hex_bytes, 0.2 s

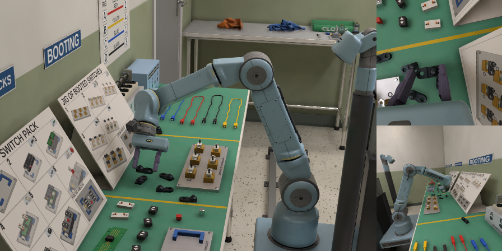R -133 664 1411, -16 76 -63, -98 -7 16, 48. Base. Camera 730, 1 36 93, 100 -2 0

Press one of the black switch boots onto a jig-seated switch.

7BB6836E2A076DF56374D800800800
